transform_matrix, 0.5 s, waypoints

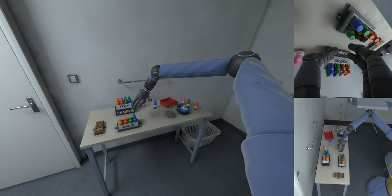R 872 -195 152, 27 39 -88, -47 85 23, 26, tips 0 -25 177, 15 24 178, -15 23 178. Base. Head -19 26. Camera 143 -35 598, 85 -29 -44, -33 -94 0
matrix: -0.837 -0.474 0.273 0.872 -0.354 0.850 0.390 -0.195 -0.417 0.229 -0.879 0.152; gripper: 0.026; thumb: 0.000 -0.025 0.177; index: 0.015 0.024 0.178; middle: -0.015 0.023 0.178
base: 0.000 0.000 0.000
head: -0.334 0.453

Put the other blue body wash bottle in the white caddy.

matrix: -0.906 -0.048 0.420 0.969 0.040 0.979 0.198 -0.357 -0.421 0.196 -0.886 0.150
base: 0.000 0.000 0.001
